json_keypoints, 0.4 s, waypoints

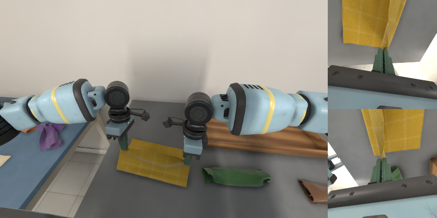R 382 -47 96, -22 2 -97, 97 -6 -23, 2. L 409 191 99, -26 1 -96, -96 6 26, 2. Base. Head 7 41. Camera 170 10 515, 74 9 -66, 12 -99 0
{"right": {"points": [409.4, -49.7, 213.4, 371.8, -46.3, 98.9, 393.1, -47.6, 94.0]}, "left": {"points": [440.7, 189.7, 214.3, 398.6, 191.8, 101.5, 419.6, 190.6, 95.7]}, "base": [0.0, 0.0, 0.000], "head": [0.121, 0.722]}

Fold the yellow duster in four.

{"right": {"points": [466.3, -56.9, 180.9, 421.6, -48.4, 69.3, 443.5, -51.9, 62.6]}, "left": {"points": [492.3, 187.8, 182.3, 446.4, 187.3, 70.8, 468.3, 187.5, 64.1]}, "base": [0.1, 0.1, 0.000]}
